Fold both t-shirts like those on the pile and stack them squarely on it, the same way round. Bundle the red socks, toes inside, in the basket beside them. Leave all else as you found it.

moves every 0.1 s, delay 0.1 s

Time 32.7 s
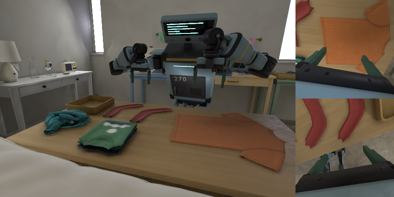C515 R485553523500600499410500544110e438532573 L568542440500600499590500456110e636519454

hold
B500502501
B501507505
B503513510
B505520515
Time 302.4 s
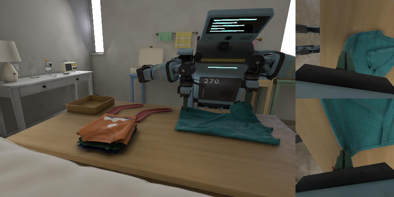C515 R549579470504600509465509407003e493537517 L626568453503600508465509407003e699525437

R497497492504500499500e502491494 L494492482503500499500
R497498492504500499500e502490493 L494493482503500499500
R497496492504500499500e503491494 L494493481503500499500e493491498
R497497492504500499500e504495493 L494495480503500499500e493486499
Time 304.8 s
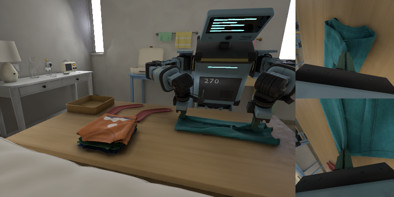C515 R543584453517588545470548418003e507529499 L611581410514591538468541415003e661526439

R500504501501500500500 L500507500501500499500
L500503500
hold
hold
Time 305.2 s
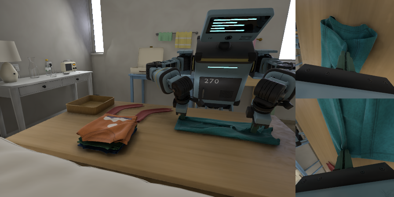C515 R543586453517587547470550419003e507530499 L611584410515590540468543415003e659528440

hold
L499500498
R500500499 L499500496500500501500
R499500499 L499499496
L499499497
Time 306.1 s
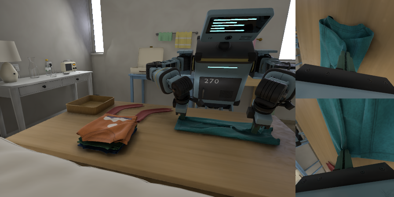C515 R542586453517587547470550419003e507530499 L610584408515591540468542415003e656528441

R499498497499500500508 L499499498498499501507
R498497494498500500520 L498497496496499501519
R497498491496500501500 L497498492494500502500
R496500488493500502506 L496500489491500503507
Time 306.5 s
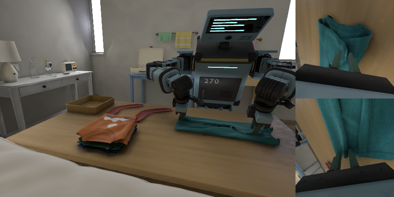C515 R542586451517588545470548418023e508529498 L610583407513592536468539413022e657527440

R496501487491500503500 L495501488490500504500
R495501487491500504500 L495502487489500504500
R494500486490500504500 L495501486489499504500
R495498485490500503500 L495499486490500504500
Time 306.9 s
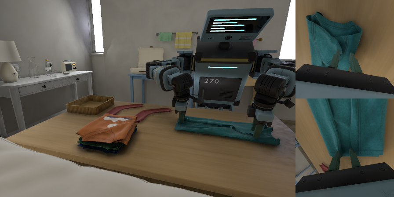C515 R540586446512594533468535412029e507528499 L607584402508597521466523409029e661526439

R496496488490500503500 L496496488491500504500
R497495491491500503500 L496495492491500503500
R498494496494500502500 L498494496494500502500
R500493499496500502503 L498495500e502493499
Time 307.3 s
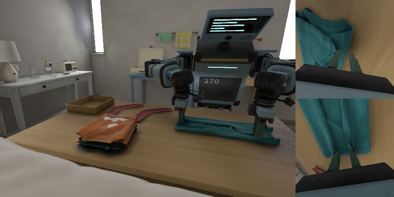C515 R538584441508598519466521408029e505526501 L606582397503600508466508406029e666524438

R501493501497500501500 L498495501
R502493502497500501500 L498494502499500500500
R503493503497500501500 L498493502
R504492505498500501500e496492504 L498492503499500500503
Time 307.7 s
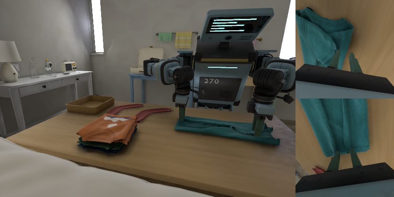C515 R539580441506599514466515407032e503524502 L605579398502600506466507406029e667521438

R505491506498500501500 L498492504
R506491508497500501500 L498492505499500501500
R506491510 L498492506
R507490512498500501500 L498492507499500500500
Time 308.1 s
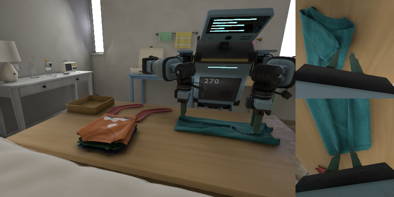C515 R541577444504599511466512407032e501522504 L604576400502600505466505406032e668520437

R509490515497500501500 L497491509499500500500
R510490517 L498491510
R510491517498500500500 L499491510
R509492516498500501500 L499493509499500500500
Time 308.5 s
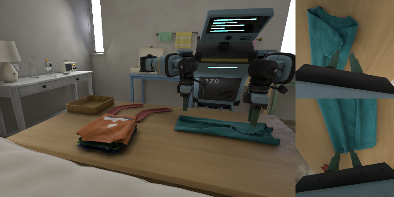C515 R545572451503600507466508406032e499520508 L603572404501600504465504406032e670518437

R507494513 L499495507
R505496509 L499496505
R502498505500500500500 L500498503
L500499501
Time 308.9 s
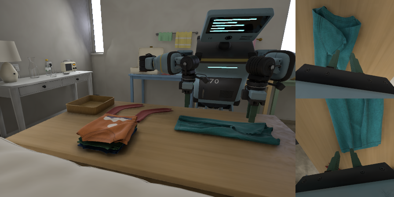C515 R548570456502600505465506406032e497519510 L603570407501600503465503406032e671517437

R500500500
hold
hold
B502496500
B507490500
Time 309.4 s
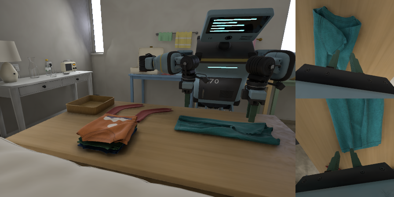C515 R548570456502600505465506406032e497519510 L603570406501600503465503406032e671517437

B512484501
B516478501
B519473501
B522469501
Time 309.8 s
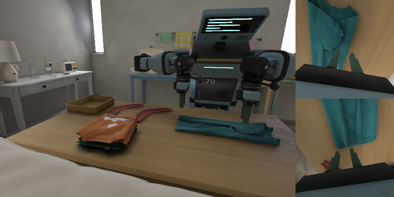C515 R539570453502600505466506406032e489519508 L594570404501600503466503406032e664517435

B523467502
B523466502
B523467501
B522470501
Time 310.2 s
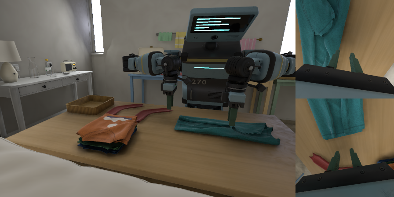C515 R520570447502600505466506406032e469519501 L575570398501600503466503406032e644517429

B519473501
B516478501
B512483501
B507490501
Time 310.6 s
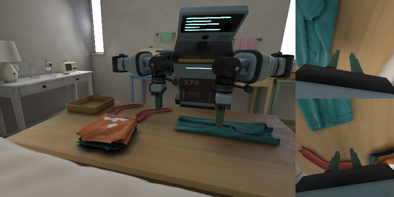C515 R509570443502600505466506406032e459519497 L564570394501600503466503406032e634517426

hold
hold
hold
hold
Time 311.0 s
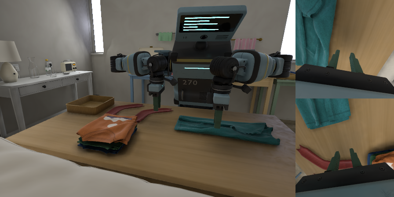C515 R508570442502600505466506406032e456519496 L563570394501600503467503406032e631517425

hold
hold
hold
R502500502500503500500 L498500502500503500500
R504501505500506500503 L495500505500506500500
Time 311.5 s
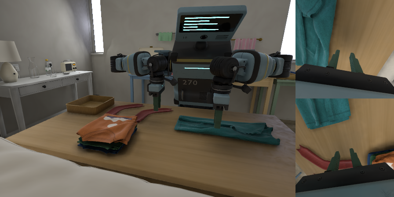C515 R508570442502600505466506406032e456519496 L563570394501600503466503406032e632517425

R507502508499510501500 L491500509500510500500
R509502509499513501500 L489500512499513501503
R510502510499514501500 L488501513499514501500
R510502509499514501500 L488501512500514500500
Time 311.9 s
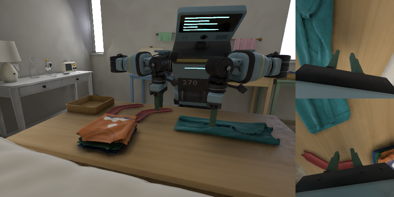C515 R511571445502600504453505412035e456519496 L560570397501600502453503412035e630517425

R510502509499514501500 L488501512500514500500
R511502509499514500500 L489501512499515501500
R511502509499514500500 L490501512499515501500
R510503508500514501503 L490501512500514501500
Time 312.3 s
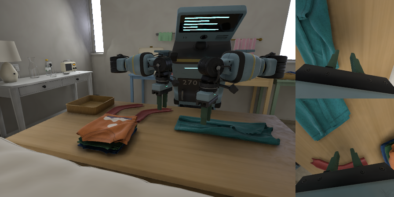C515 R516572450502600502433503426035e456520496 L554570403501600501433501426035e626518426

R510503507500514501500 L489501512500514501500e492497501
R510503507499515501500e502498497 L489501511500514500503
R510503507499515501500e502497497 L490501511499514500500
R511503506499514500500e502498497 L490501511499514501500
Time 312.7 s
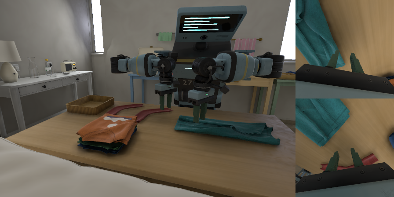C515 R520573453500600501418501442038e457520495 L549571408501600501419501442038e623517426

R511503506499514500500 L491502512500515501500
R510503505499514500500 L491502511501514500500
R510504505499514499500 L491502511501514499500
R510504505498514498500 L491503511501514498500
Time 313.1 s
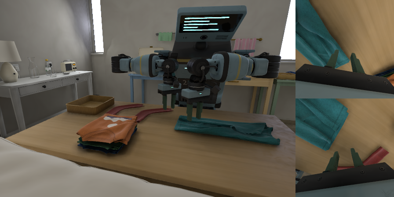C515 R525574455500600499409500459038e458520493 L546572413500600500409500459038e621518427

R511503504498514498500 L491504511501514498500
R511504504498514498500 L492505511501514499500
R511504504498514498500 L492505510501514499500
R511504504498514498500 L492505510501514499500
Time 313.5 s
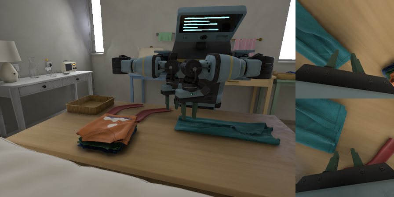C515 R529576457503600496402502479038e459521492 L542573418503600502402503479038e616519428

R511505503498514499500 L492506510501514499500
R511505503499514499500 L492507510501514498500
R511505502498514498500 L492507510501514498500
R511505502498514498500 L493507510501514499500e491500504
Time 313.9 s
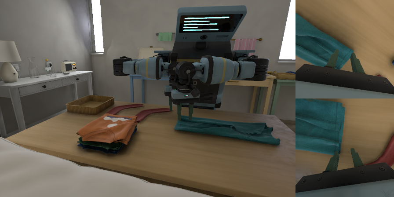C515 R535578458504600493400504504038e462524489 L538576423506600502400506504038e610521431

R511505502498514498500 L493508510501514499500
R511505502498514498500 L493508510501513499500
R509505501499512499500 L494508509501512499500
R508504500499510499503 L496506506501510499500
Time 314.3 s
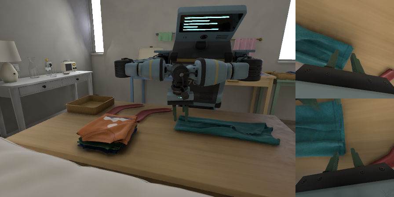C515 R540580459505599489403507525038e464525487 L535580427509600502403508524038e606522432

R506503500499508499500 L497504505500508499500
R504502501499505499500 L498503504500505500500
L499501502500502500500
hold
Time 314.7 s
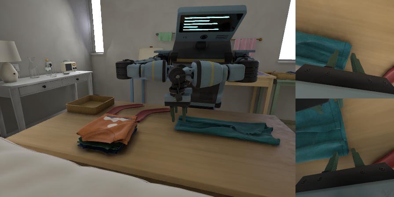C515 R542581459505599487406509534041e466527485 L534581429510600502406509534038e605523433

hold
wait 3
R500505499e499499500 L499505499
R500509499 L499510499
R499511499 L498512499
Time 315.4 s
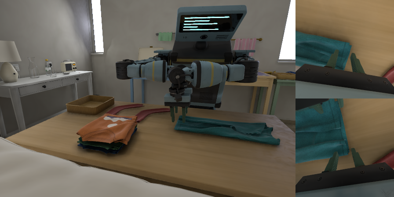C515 R542583459505599487406509534041e466527485 L534583429510599502406509534038e604524433

R499511499 L498511498
R499511499 L498511498
R500510499 L499510498
R500506499 L499506499
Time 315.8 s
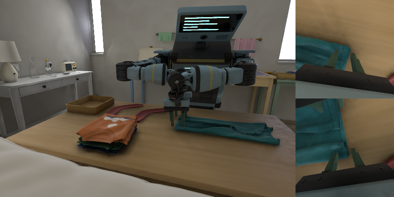C515 R542587459505599487406509534041e466529486 L533587428510599502406509534038e604526434

L500502500
hold
hold
hold
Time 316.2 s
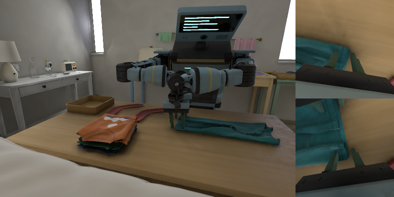C515 R542588459505599487406509534041e466530486 L533589428510599502406509534038e603527434

R500501500 L500501500
L500502500
R500502499 L500502500
R500502499 L500502500
R500502500 L500502500
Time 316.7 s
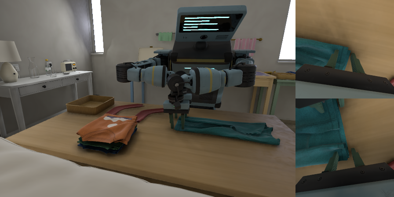C515 R542589458505599487406509534041e466530486 L533589428510599502406509534038e603527434

R500502500 L500502500
R500502500 L500502500
R500502500500501500494 L501502500501500500497
R501502499
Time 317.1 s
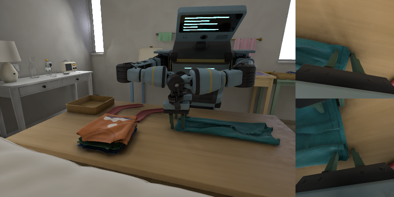C515 R542589458505599487406509534041e466531486 L533590428510600502406509534038e603528434

R502502499500500500489 L502502499500500500493
R503502499 L503502499
R504502499500500500484 L503502499500500500492
R503501499 L503502499
